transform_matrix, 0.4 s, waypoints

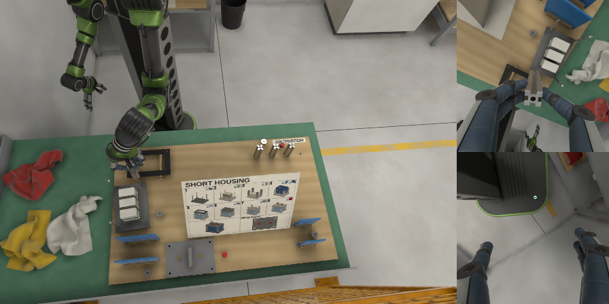R 128 -222 677, 0 0 -100, 100 0 0, 126, tips 0 -75 146, 12 74 147, -12 74 147. L 494 345 1121, 1 1 -100, 79 -61 0, 18, tips 0 18 144, 12 -17 147, -12 -17 146. Base. Camera 717 747 2075, -40 -12 -91, -41 91 7
right matrix: -0.001 1.000 0.000 0.128 1.000 0.001 -0.001 -0.222 -0.001 0.000 -1.000 0.677; gripper: 0.126; thumb: 0.000 -0.075 0.146; index: 0.012 0.074 0.147; middle: -0.012 0.074 0.147
left matrix: 0.609 0.793 0.013 0.494 0.793 -0.609 0.010 0.345 0.016 0.005 -1.000 1.121; gripper: 0.018; thumb: 0.000 0.018 0.144; index: 0.012 -0.017 0.147; middle: -0.012 -0.017 0.146
base: 0.000 0.000 0.000

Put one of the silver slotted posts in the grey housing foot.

right matrix: 0.000 1.000 0.000 0.128 1.000 0.000 -0.001 -0.222 -0.001 0.000 -1.000 0.677
left matrix: 0.814 0.581 -0.002 0.552 0.581 -0.814 0.012 0.253 0.005 -0.011 -1.000 1.120; gripper: 0.004; thumb: 0.000 0.006 0.139; index: 0.012 -0.004 0.142; middle: -0.012 -0.006 0.143
